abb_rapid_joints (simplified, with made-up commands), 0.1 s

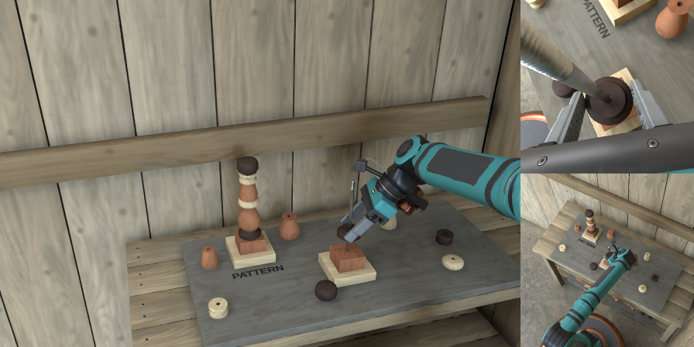R joints -16 -12 121 41 68 86, 483 264 919, -6 62 -79, 100 9 0, 54. Camera -521 342 1602, 87 11 -48, 11 -99 -2
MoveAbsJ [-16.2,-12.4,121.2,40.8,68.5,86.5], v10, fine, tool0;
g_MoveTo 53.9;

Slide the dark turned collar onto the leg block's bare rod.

MoveAbsJ [-16.3,-11.5,124.3,41.7,65.3,83.7], v200, fine, tool0;
g_MoveTo 34.2;
